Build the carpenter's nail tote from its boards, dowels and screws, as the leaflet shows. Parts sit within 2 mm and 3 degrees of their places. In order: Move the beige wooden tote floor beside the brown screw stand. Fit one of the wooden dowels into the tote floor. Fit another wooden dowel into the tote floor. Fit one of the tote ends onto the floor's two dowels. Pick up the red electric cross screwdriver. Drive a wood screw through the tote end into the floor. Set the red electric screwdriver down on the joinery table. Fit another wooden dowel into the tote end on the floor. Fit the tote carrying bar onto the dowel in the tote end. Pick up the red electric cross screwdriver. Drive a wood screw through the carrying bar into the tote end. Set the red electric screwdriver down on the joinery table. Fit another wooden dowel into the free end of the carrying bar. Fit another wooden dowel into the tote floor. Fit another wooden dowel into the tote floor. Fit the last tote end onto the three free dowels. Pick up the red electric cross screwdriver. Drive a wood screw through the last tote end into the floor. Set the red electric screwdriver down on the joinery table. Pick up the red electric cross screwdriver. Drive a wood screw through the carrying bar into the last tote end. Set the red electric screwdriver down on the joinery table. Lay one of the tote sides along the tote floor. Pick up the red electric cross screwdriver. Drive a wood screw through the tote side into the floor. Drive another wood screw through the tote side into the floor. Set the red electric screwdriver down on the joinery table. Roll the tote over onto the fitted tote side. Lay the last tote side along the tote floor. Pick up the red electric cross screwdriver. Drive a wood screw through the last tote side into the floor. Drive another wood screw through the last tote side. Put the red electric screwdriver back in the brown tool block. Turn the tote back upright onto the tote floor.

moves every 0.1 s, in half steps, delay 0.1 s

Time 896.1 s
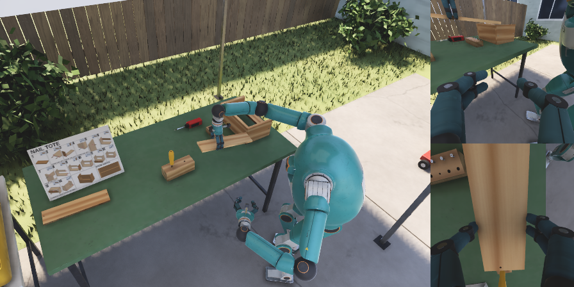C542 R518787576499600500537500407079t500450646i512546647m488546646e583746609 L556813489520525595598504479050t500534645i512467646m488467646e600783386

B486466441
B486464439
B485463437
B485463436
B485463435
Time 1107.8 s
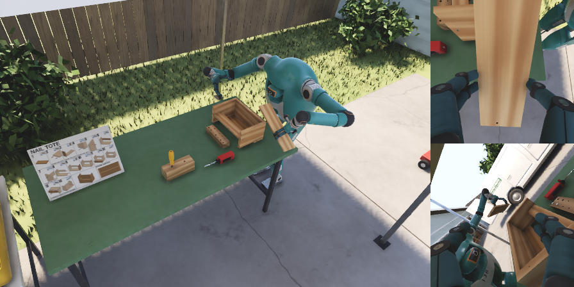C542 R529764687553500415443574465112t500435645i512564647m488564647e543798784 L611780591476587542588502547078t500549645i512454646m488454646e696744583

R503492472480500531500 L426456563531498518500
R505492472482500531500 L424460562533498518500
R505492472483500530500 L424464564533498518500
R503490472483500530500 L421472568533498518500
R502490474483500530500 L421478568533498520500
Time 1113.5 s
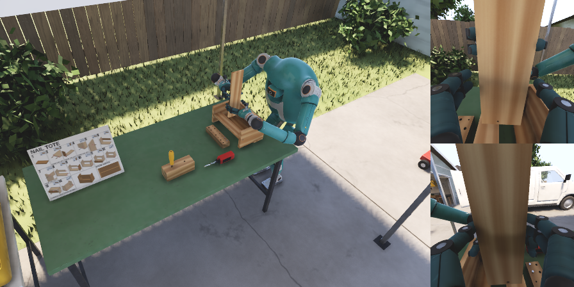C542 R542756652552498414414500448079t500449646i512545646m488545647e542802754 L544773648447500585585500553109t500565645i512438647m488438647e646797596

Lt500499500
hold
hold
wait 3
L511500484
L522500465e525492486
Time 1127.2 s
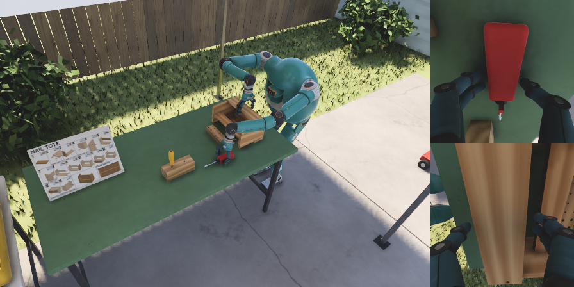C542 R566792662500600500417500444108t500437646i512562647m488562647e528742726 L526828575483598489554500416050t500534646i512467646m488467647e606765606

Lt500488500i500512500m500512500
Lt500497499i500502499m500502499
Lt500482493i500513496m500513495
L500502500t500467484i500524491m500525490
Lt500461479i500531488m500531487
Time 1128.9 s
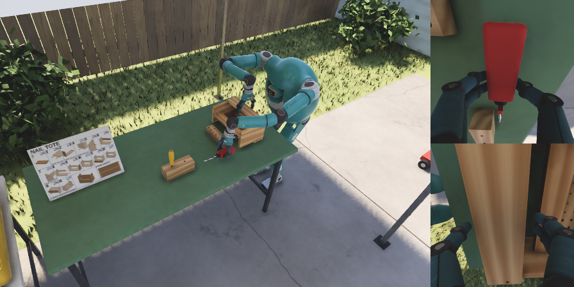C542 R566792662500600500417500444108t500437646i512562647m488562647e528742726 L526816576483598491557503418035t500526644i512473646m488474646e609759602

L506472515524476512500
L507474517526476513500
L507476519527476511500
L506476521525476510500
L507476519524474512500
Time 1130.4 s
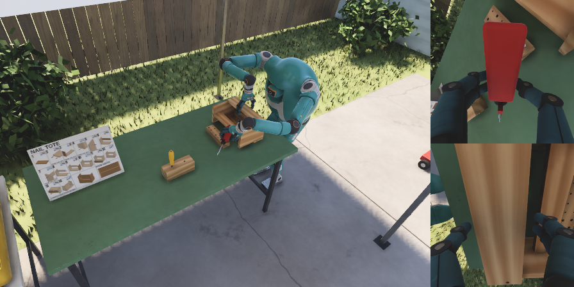C542 R565792662500600500417500444108t500437646i512562647m488562647e528742726 L530796593451579538583555493035t500526644i512474646m488474646e629769589

L507476519533482499500
L505476519535484498500
L505476521535486498500
L505478521533486498500
L507478519533486498500
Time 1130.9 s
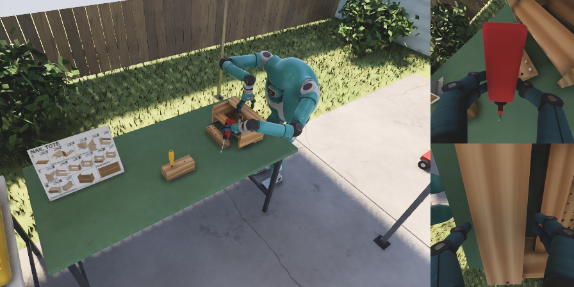C542 R565792662500600500417500444108t500437646i512562647m488562647e528742726 L531790599445565552582552523035t500526644i512474646m488474646e633773589

L507478519535486498500
L507476519535486496500
L506476521533486496500
L505478521536490494500
L505478521536492494500
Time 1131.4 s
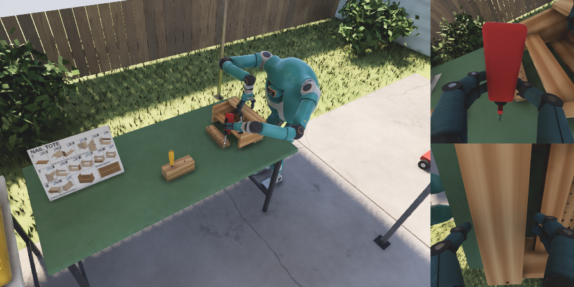C542 R566792662500600500417500444108t500437646i512562647m488562647e528742726 L533784604439549562579538548035t500526644i512474646m488474646e636779589

L505478519536494492500
L506476521536494492500
L506478521536494492500
L505480519536494492500
L505486519534494494500
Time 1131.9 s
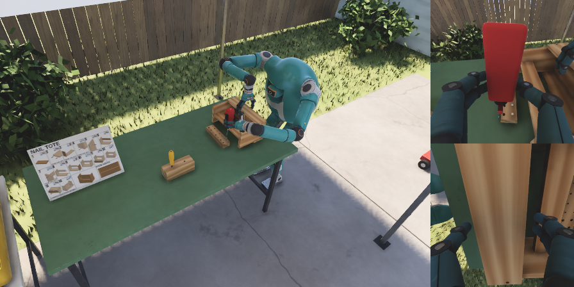C542 R566792662500600500417500444108t500437646i512562647m488562647e528742726 L534777610437530572577513562035t500526644i512474646m488474646e638784591

L505498517527494495500
L502516511517498497500t500462481i500533486
L501528504506500499500
L500522500
hold
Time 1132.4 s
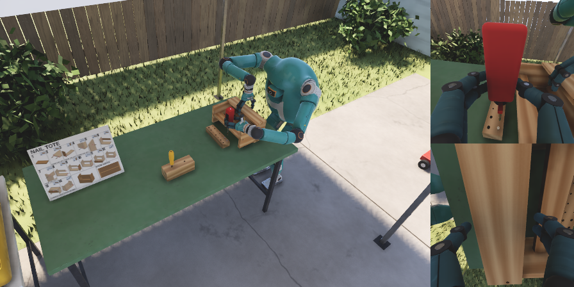C542 R565792662500600500417500444108t500437646i512562647m488562647e528742726 L535780613436520574576499565035t500526644i512474646m488474646e639790594

hold
hold
L500510498498500500500
L501520496
L503526496498500500500e506504499
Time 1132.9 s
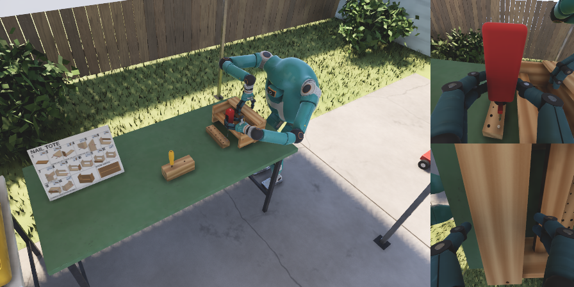C542 R566792662500600500417500444108t500437646i512562647m488562647e528742726 L535782613436521574576500565035t500526644i512474646m488474646e640791594

L502522498498500500500
L500516498
L498510500
L498508502
L500506502
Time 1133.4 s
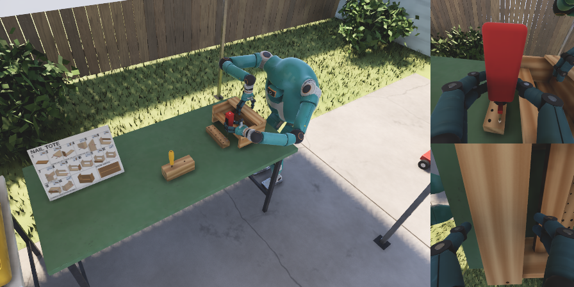C542 R566792662500600500417500444108t500437646i512562647m488562647e528742726 L535787612436521574576501565035t500526644i512474646m488474646e640791594

L500504502
L500504502
L500508500
L500508500
hold
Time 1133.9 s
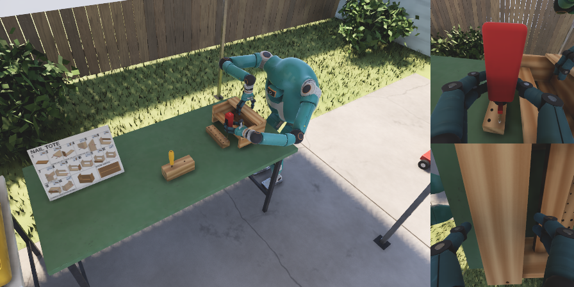C542 R566792662500600500417500444108t500437646i512562647m488562647e528742726 L534788612436521574576501565035t500526644i512473646m488474646e640792595

hold
hold
hold
hold
L500492500
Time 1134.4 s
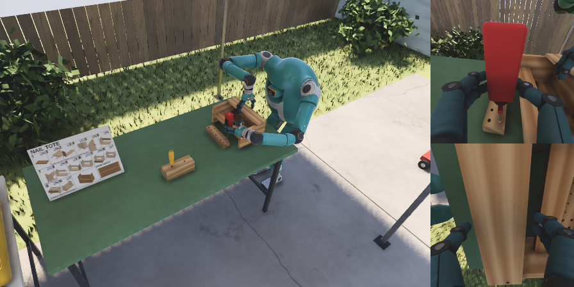C542 R566793662500600500417500444108t500437646i512562647m488562647e528742726 L534789613436521574576501565035t500526644i512473646m488474646e640792595

L500482500
L500470500
L500468500
L502470500
L502470500
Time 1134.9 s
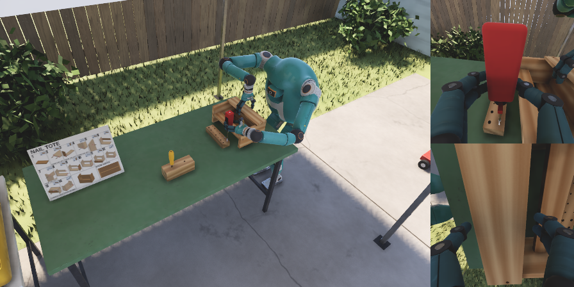C542 R566792662500600500417500444108t500437646i512562647m488562647e528742726 L534783613436521574576501565035t500526644i512474646m488474646e640790593

L500468500
L500468500
L500468500
L500470500
L500480500
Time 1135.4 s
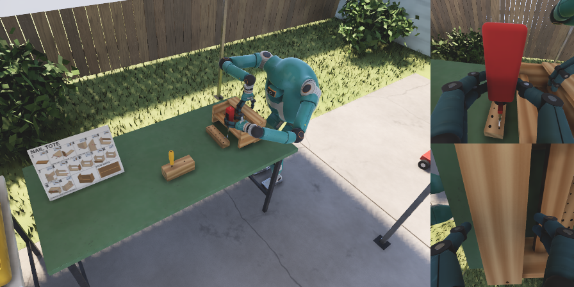C542 R566792662500600500417500444108t500437646i512562647m488562647e528742726 L534775613436521574576501565035t500526644i512474646m488474646e639786592

hold
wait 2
Lt500463482i500534485m500533486
L506490501
L511474504
L521452506
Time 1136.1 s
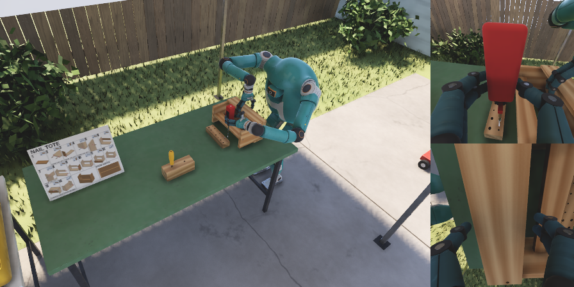C542 R565792662500600500417500444108t500437646i512562647m488562647e528742726 L535771613436521574576500566035t500526645i512474646m488474646e639785591

L533432510
L539420511e525466474
L543414511
L545410512
L544410514
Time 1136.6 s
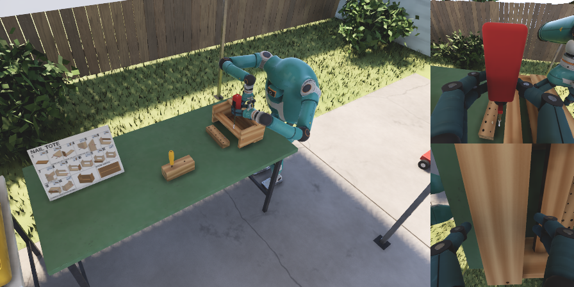C542 R566792662500600500417500444108t500437646i512562647m488562647e528742726 L546750616436521574575501566035t500526645i512474646m488474646e645777585

L550416515
L558422516
L568430518
L578442521
L585466525
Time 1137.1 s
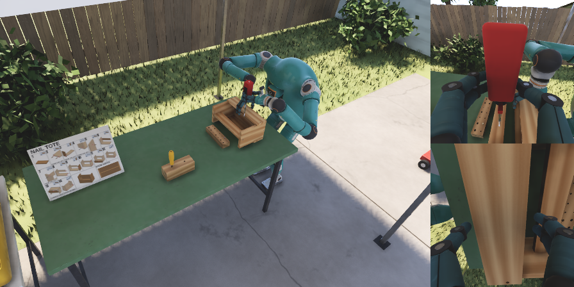C542 R565792662500600500417500444108t500437646i512562647m488562647e528742726 L562731621436521574575501566035t500526645i512474646m488474646e655769580

L589494525
L585518523
L578538521
L562542517
L545534512
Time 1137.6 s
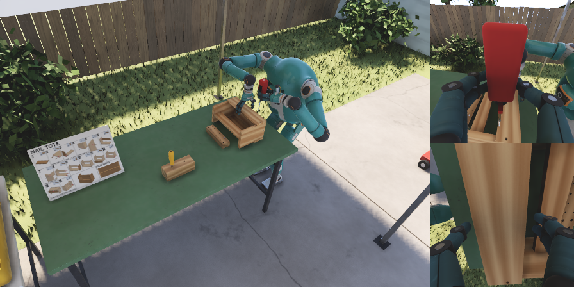C542 R566792662500600500417500444108t500437646i512562647m488562647e528742726 L584736627436521573575501566035t500526645i512474646m488474646e674776582

L525520506
hold
hold
hold
R500502500500500502500
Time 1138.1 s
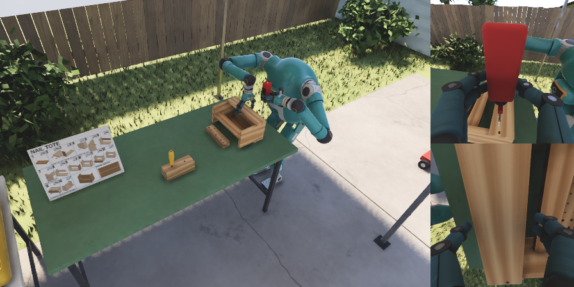C542 R565792662500600500417500444108t500437646i512562647m488562647e528742726 L587738628436521574576501565035t500526645i512474646m488474646e678778583

R502502500497500504500
R502502500497500504500
R500502502497500506500
R500502502497500506500
R502500500497500504500
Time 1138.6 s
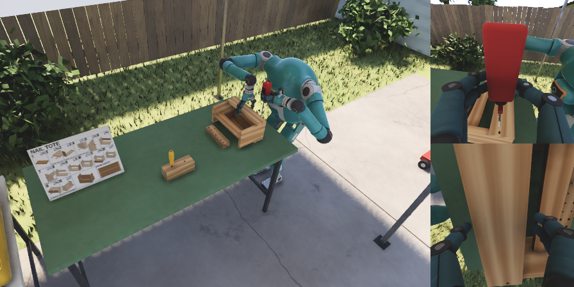C542 R566793662495600497418495444108t500437646i512562647m488562647e528742726 L587739628436521574576501565035t500526645i512474646m488474646e678778583

R502500500
hold
hold
Rt500509500i500492500m500492500
Rt500513500i500488500m500488500
Ri500488500m500488500
